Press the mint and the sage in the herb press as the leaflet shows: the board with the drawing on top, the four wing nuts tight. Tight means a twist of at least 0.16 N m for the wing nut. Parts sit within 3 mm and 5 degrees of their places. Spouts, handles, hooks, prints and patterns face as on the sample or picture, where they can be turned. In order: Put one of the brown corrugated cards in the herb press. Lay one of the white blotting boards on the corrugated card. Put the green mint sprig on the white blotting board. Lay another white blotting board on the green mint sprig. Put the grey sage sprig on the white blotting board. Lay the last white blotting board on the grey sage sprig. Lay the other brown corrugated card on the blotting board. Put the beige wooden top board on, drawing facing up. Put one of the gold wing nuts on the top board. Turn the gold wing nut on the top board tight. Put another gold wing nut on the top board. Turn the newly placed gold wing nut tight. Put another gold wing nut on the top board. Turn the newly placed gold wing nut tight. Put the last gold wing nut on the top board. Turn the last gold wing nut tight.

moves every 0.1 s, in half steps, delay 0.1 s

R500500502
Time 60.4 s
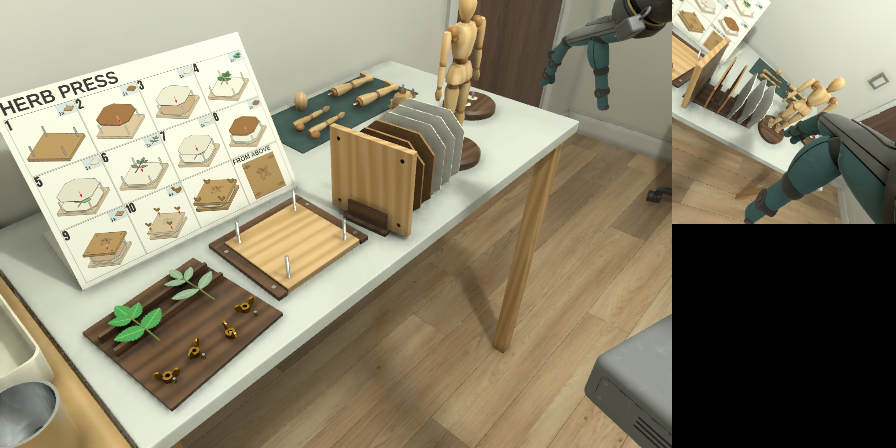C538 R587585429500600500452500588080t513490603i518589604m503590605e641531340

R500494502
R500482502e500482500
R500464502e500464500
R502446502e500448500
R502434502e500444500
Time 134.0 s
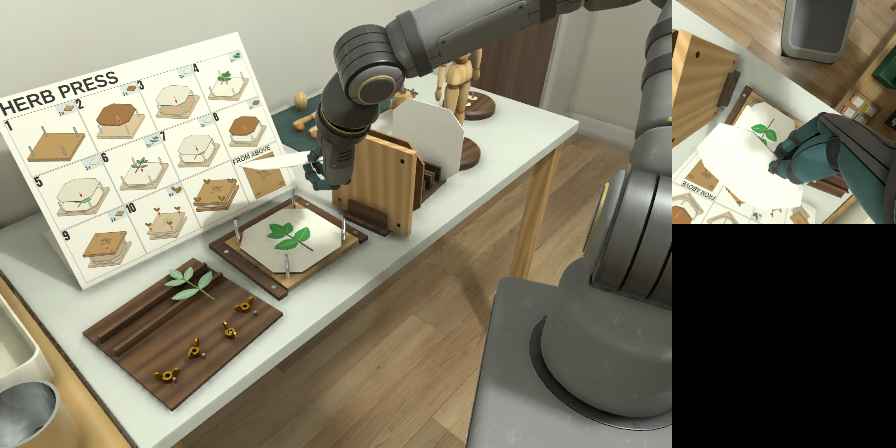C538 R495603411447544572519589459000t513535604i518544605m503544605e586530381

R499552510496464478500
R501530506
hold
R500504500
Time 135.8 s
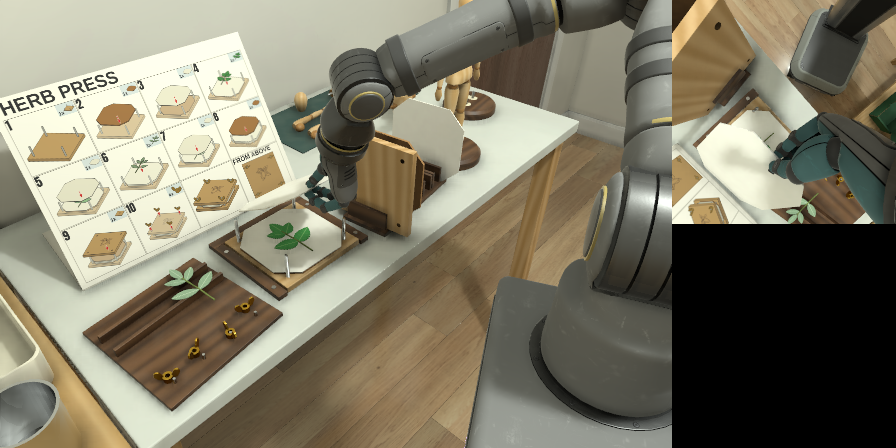C538 R495613413440553560538585463000t513535604i518544605m503544605e583537387

R492558503
R490566503500494498500e476530524
R494566501e478530522
R498562498e482526519
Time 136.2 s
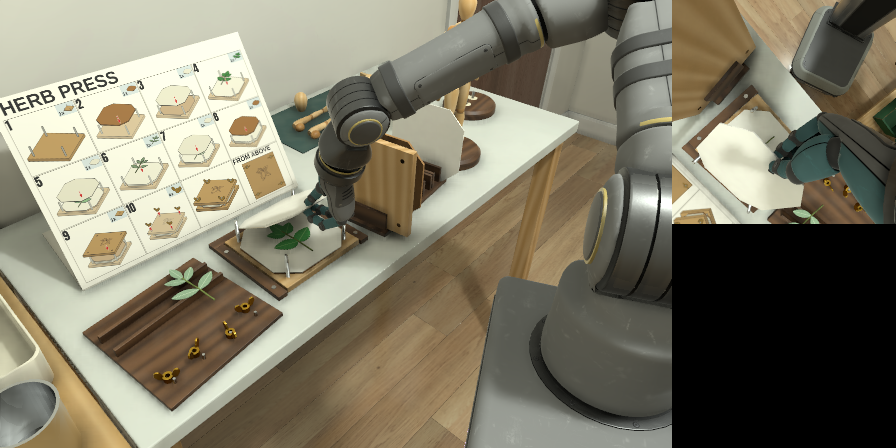C538 R493622413438553558539585464000t513535604i518544605m503544605e580540390

R502556494502498500500e487524515
R505550492
R507544493
R506540495
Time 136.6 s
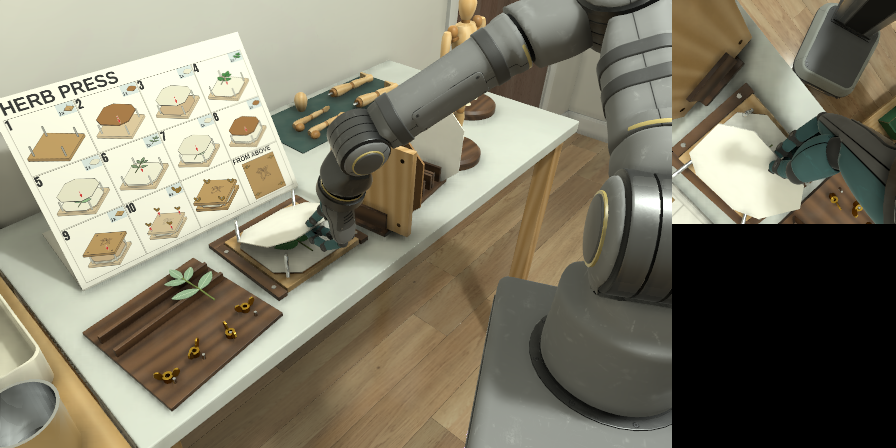C538 R494632413438553558540585465000t513535604i518544605m503544605e577544392

R504538494
R504534494t501513495i499489495m501494497
R502528496
R502520498
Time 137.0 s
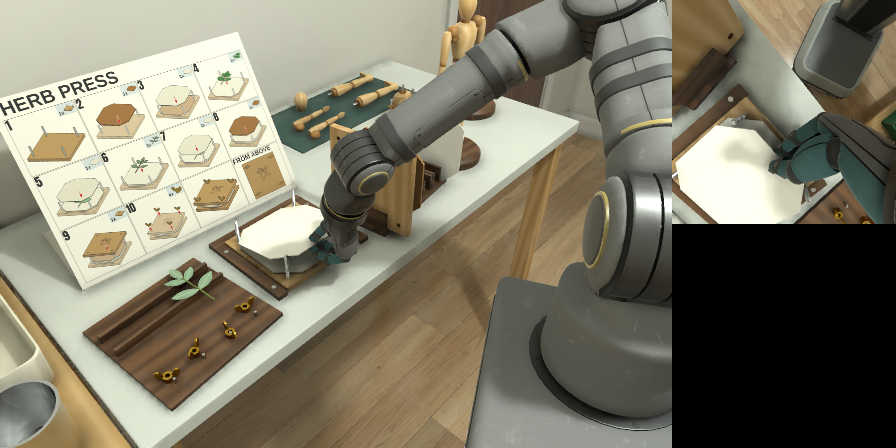C538 R495638412438552558539585465000t513535604i517544605m504544605e576546394

hold
hold
hold
hold
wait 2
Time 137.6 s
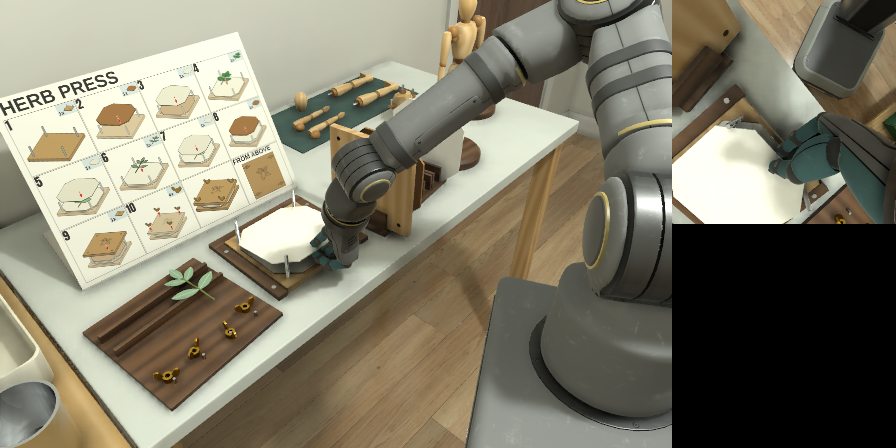C538 R495640411438552558539585465000t513535604i517544605m504545605e575548394

R500502500
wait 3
Rt501509496i500491496m500495497
Rt500503499i500497499m500498499
Rt500499500i500501500m500501500
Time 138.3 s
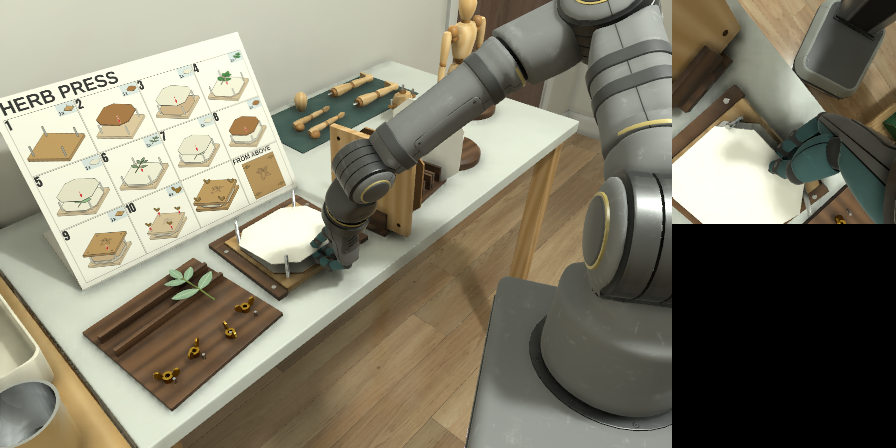C538 R495640411438552558539585465000t513535604i518544605m504545605e575548394

Rt500499500i499502500m500501500
Rt500498500i499502500m500502500
Rt500498500i500502500m500502500
Rt500494500i500505500m500506500
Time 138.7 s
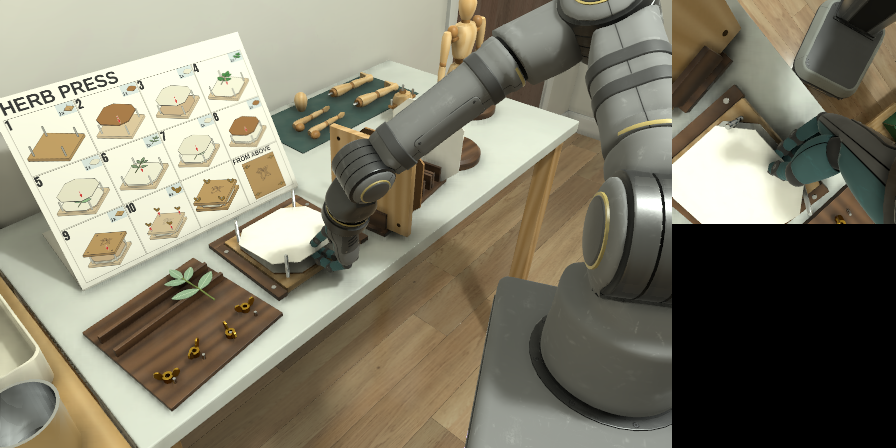C538 R495640411438553558540585465001t513533604i517547605m504547605e575548394

Rm500505500
Ri501503500
Rm499501500
Rt500499500
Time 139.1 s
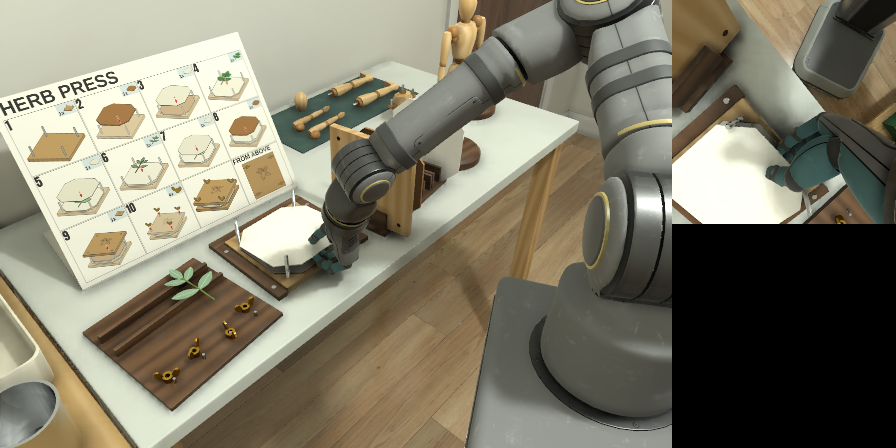C538 R495640411438553558540585465011t513528604i517551605m504552605e575548394

Ri500501500
R500500498
R509500491
R515500485
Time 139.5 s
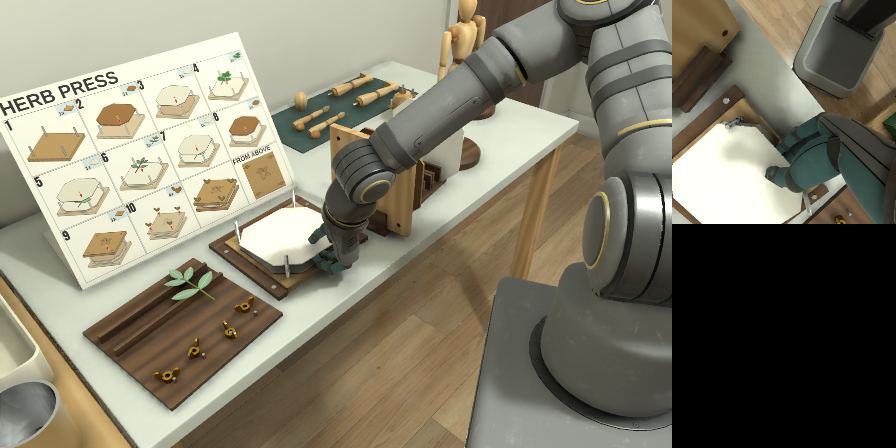C538 R495640411438553558540585465012t513527604i518552605m503552605e575548394

R517500483
Re512500499
R502502496
R496504506
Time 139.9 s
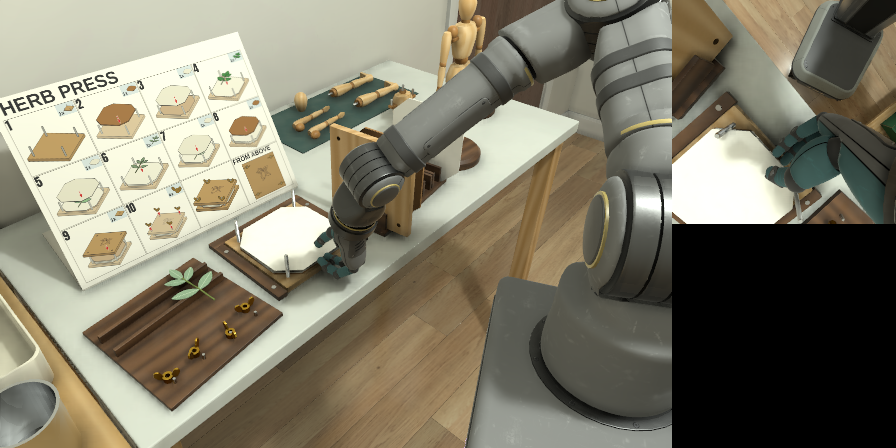C538 R497640409438553558540585465012t513527604i518552605m503552605e577547394

R493504507
R496500504
R505490492
R515478483
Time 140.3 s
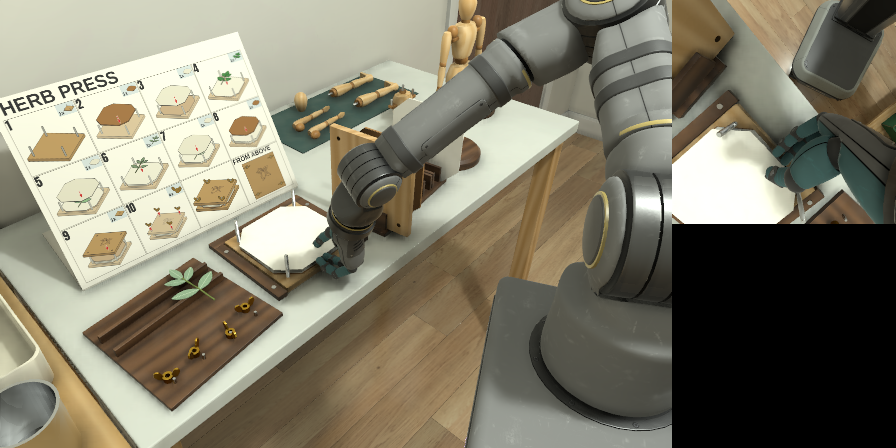C538 R497640410438553558540585465012t513527604i518552605m503552605e577548394

R522456480
R522440480e533456471
R518436481e535456469
R513442485
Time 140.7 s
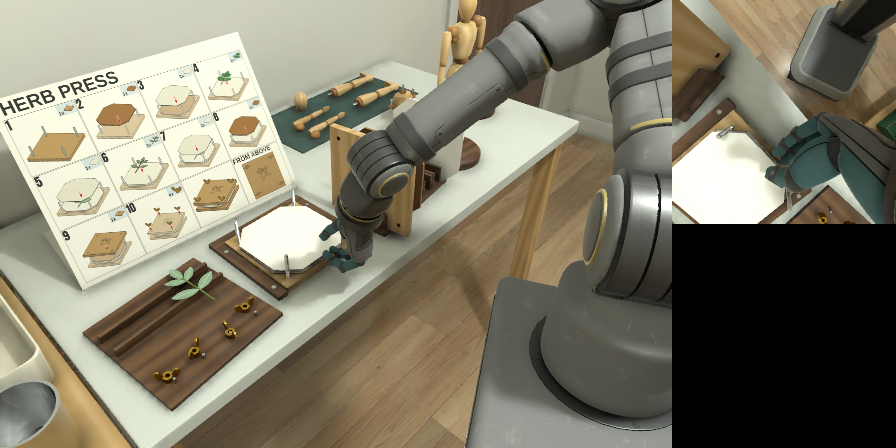C538 R500633407438553558539585465012t513527604i518552605m503552605e580543391

R509454491
R506468495
hold
hold
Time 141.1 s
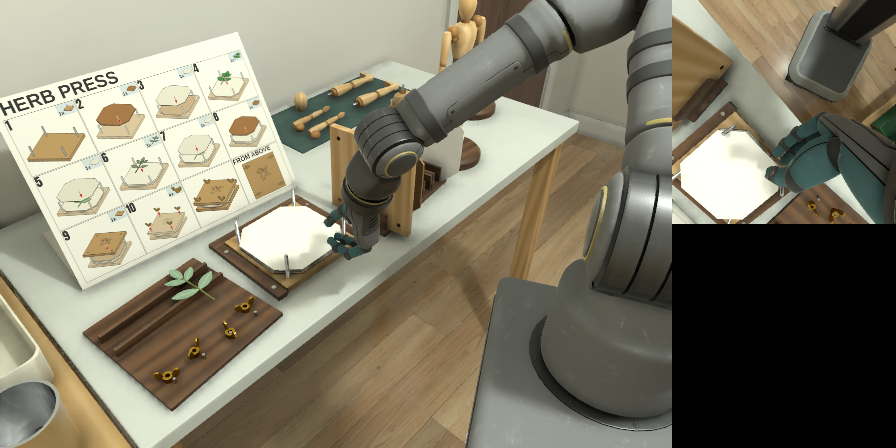C538 R502626405438553558540585465012t513527604i518552605m503552605e584537387

hold
hold
Re489482491
Re466452469
Re444426449
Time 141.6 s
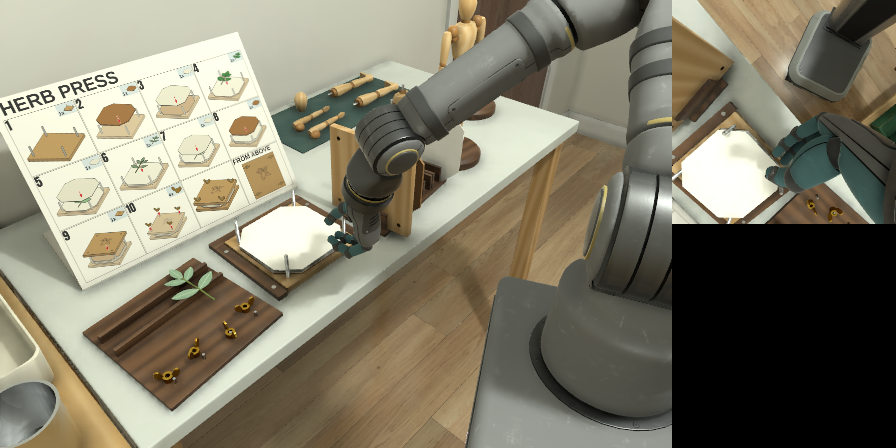C538 R502626405438553558540585465012t513527604i518552605m503552605e584536386

Re429418434
R498498500e426426428
R498498500498500500500e430438430
Re435452434
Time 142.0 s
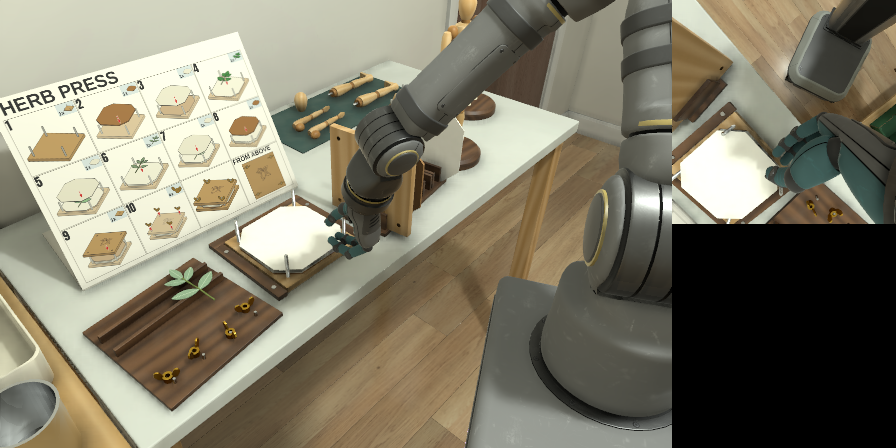C538 R502626404438553558540585465012t513527604i518552605m503552605e574524377

Re441464441
Re448472448
Re456480454
R500498504
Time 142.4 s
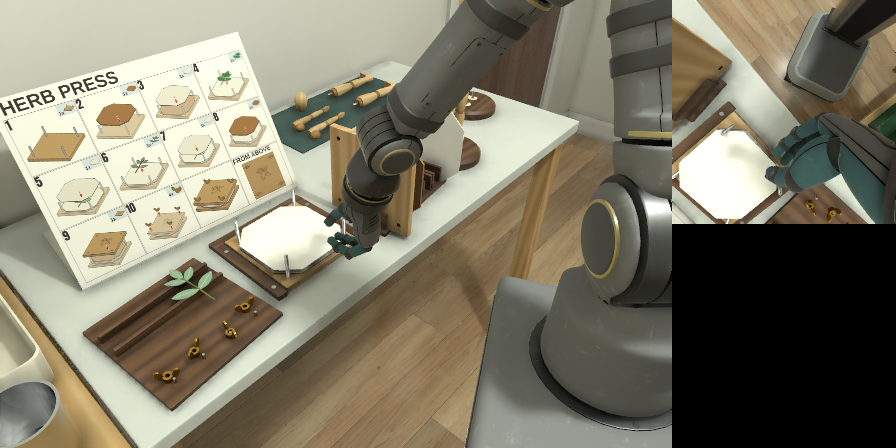C538 R502626404438553557540585465012t513527604i518552605m503552605e564518367

hold
R500498502
hold
hold
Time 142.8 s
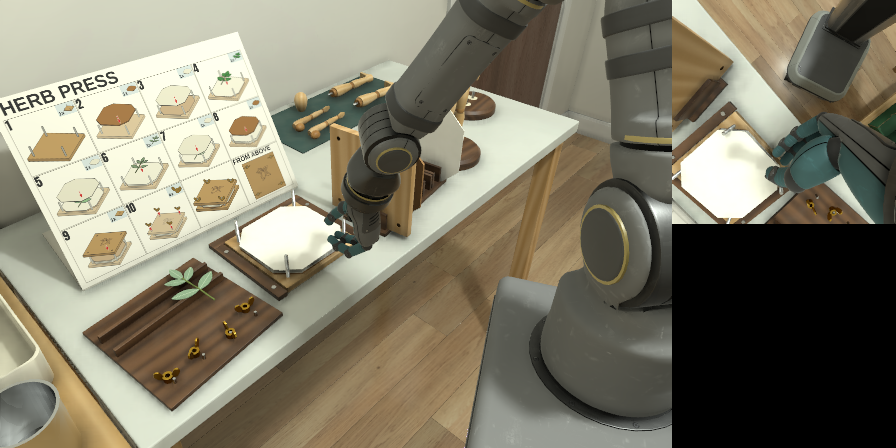C538 R502626405438553557540585465012t513527604i518552605m503552605e561516364

hold
R494500500496506500500t500498500i500501500m500501500
R484500497492512499500
R469502491480526498500m500501500
R453504486470538498500
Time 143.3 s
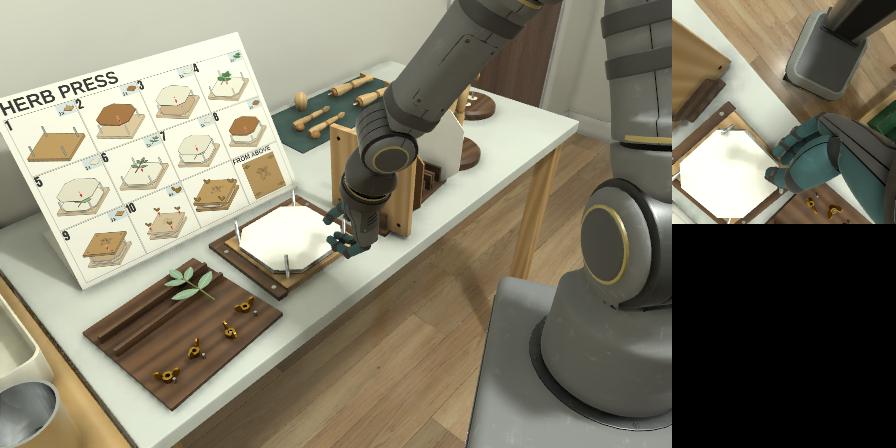C538 R501625405439554558539584462014t513526604i518553605m503552605e561516364

R433504480458552499500
R420504475448562498500
R412504475444568497500
R410506474440572497500
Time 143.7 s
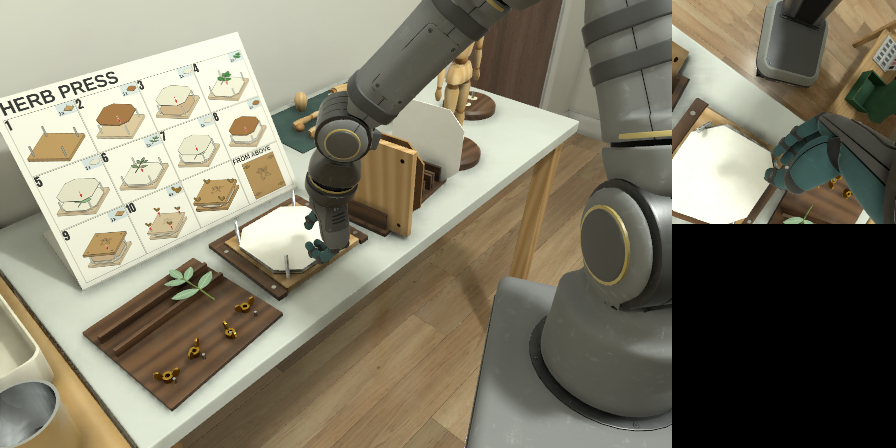C538 R492626402455567560527574438015t513525604i518553605m503553605e558522372

R410506476440572497500
R409508478440572497500
R409508478442572497500
R411510481442572497500
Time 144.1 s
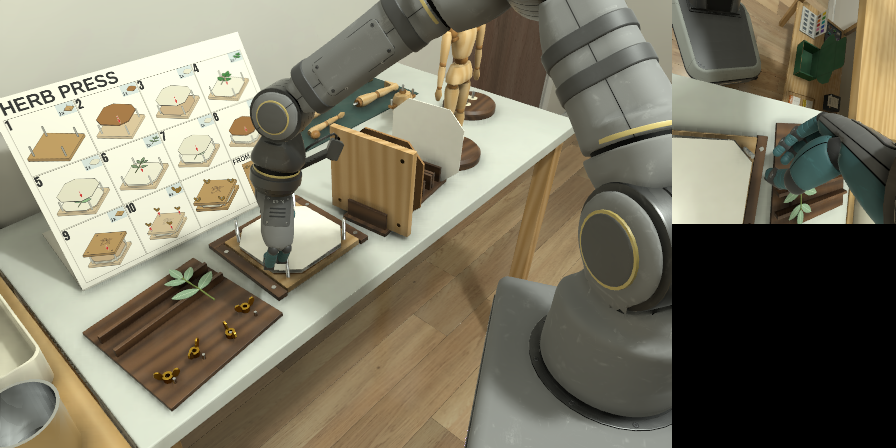C538 R479628398479586547497548412015t513525604i518553605m503553605e550533382

R413510481442572497500
R417510483444570497500
R427508486450562498500
R439508489458552499500
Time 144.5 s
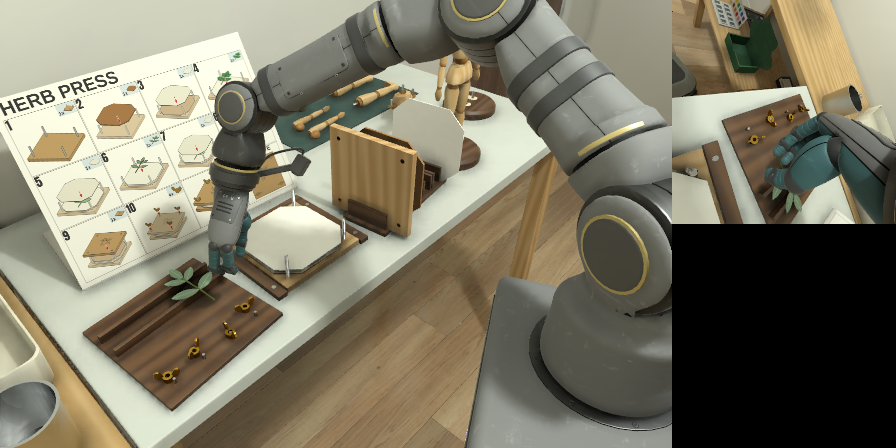C538 R465630393496597522460518410015t513525604i518553605m503553605e542546387

R454506492470538499500
R468504495480526500500
hold
hold
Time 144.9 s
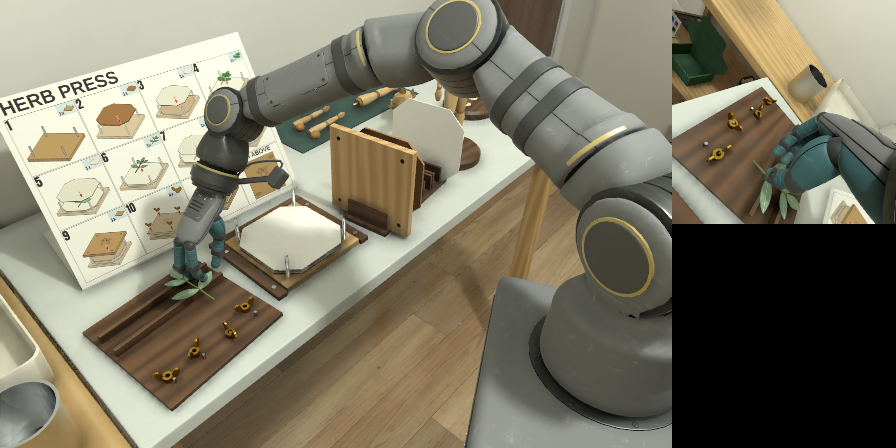C538 R456631391500600502439502421015t513525604i518553605m503553605e537554388

R498500500498502500500
hold
hold
hold
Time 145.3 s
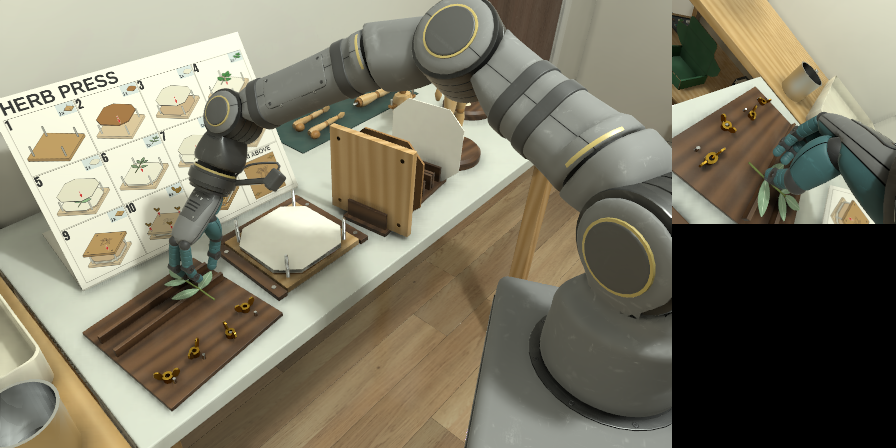C538 R455632391500600500437500422015t513525604i518553605m503553605e537555388

R500502500
R500508500
R500518498
R500528498
R500536496
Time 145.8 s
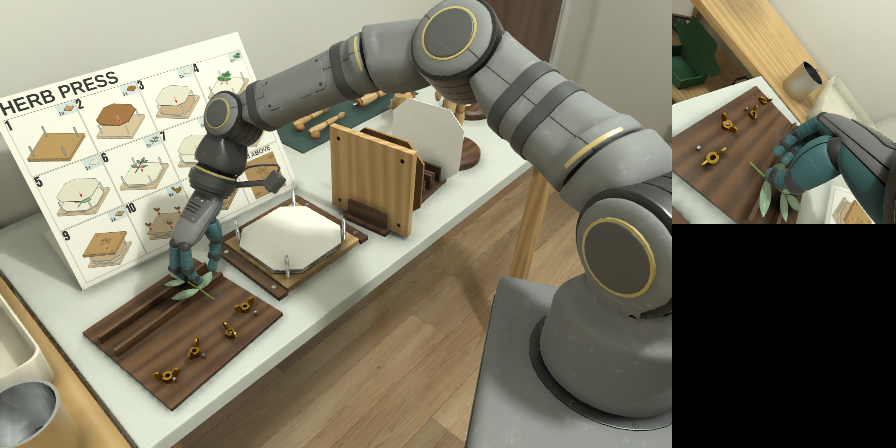C538 R455633391500600500437500422015t513525604i518553605m503553605e537555388

R500542496
R500540496
R500534498
R500524498
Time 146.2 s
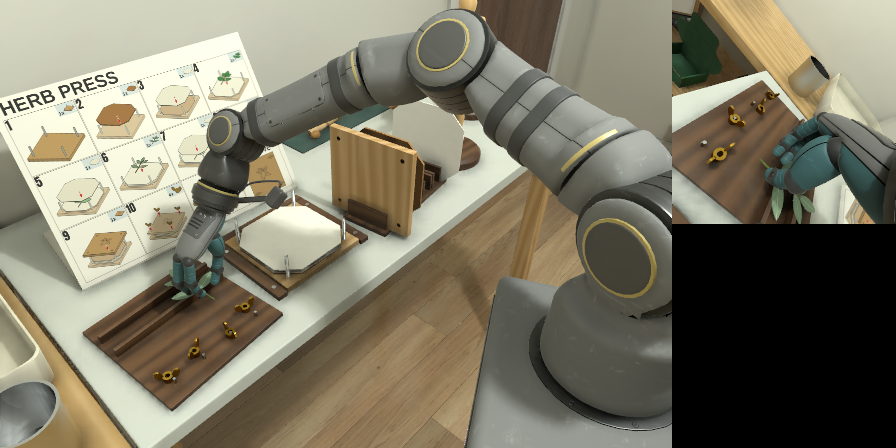C538 R455639390500600500437500422015t513525604i518553605m503553605e536559389

R500516498
R500510500
hold
hold
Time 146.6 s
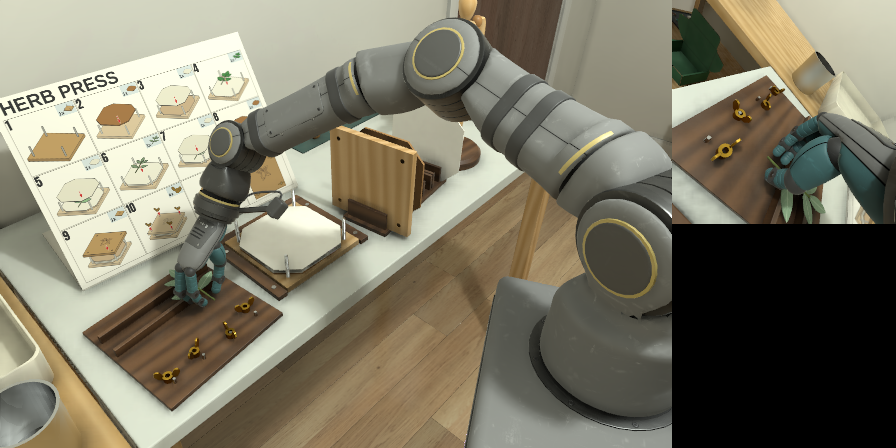C538 R455642390500600500437500422015t513525604i518553605m503553605e535561389

hold
hold
Rt500504500i500494500m500495500
hold
Ri500494500m500494500
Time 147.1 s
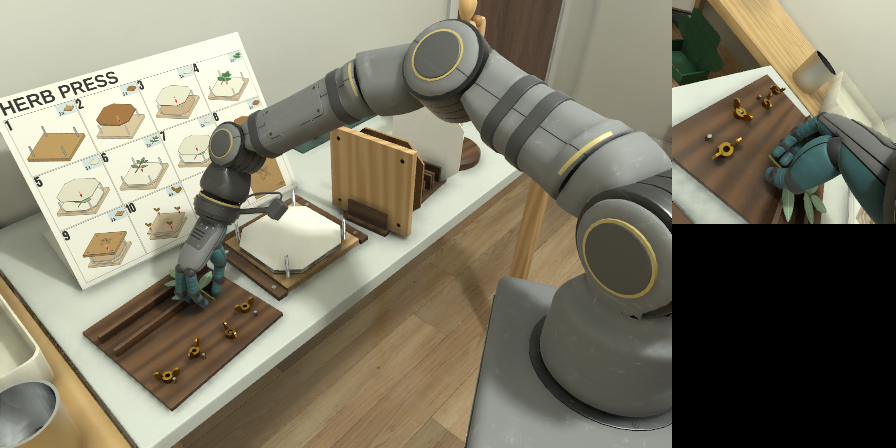C538 R455643390500600500437500422011t513527604i518551606m503551606e535561389

Rt500504501i500494500m500494500
Ri500494500m500494500
Rt500504500
Rt500507499
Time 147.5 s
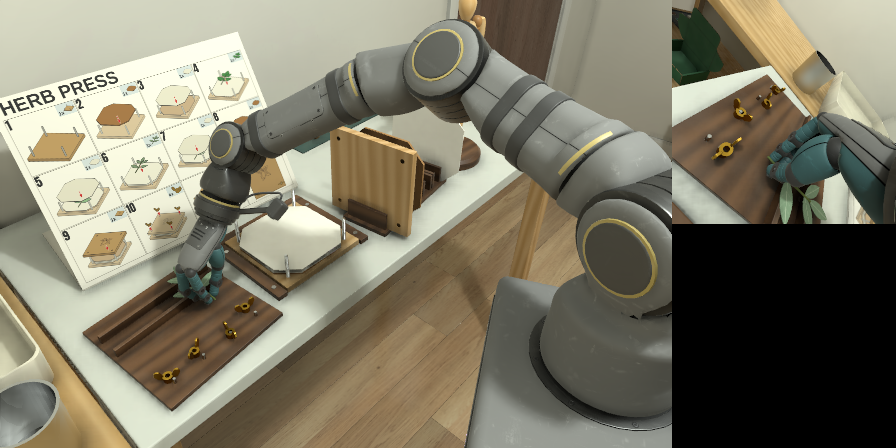C538 R455643390500600500437500422001t513530605i518544606m503544606e535561389

Rt500506498i500496499m500498499
Rt501509497i499494498m500497498
Rt501508497
hold
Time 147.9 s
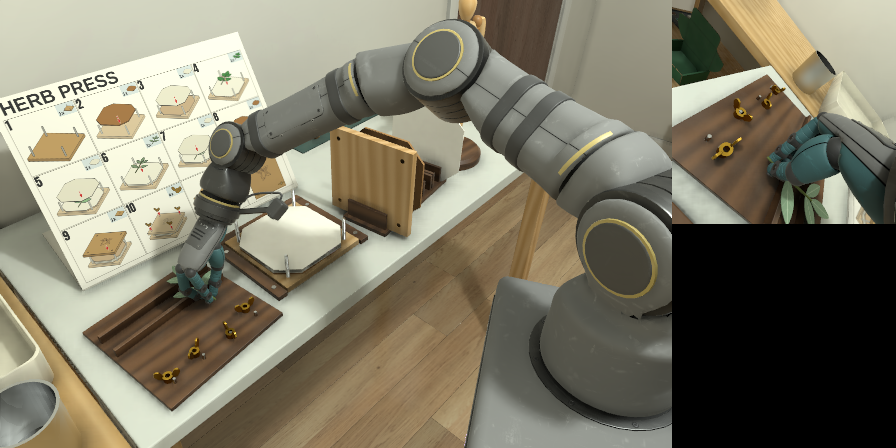C538 R455643390500600500437500422000t513532605i518543606m503543606e535561389

hold
R500494500
R502486500
R504472502
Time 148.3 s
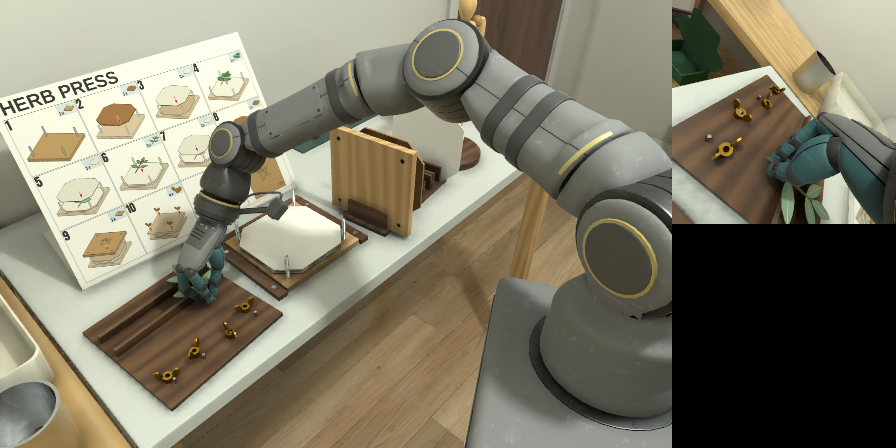C538 R455643390500600500437500422000t513532605i517543606m503543605e535561389

R509460507
R528452522500502500500
R553448539
R579448561498506498500
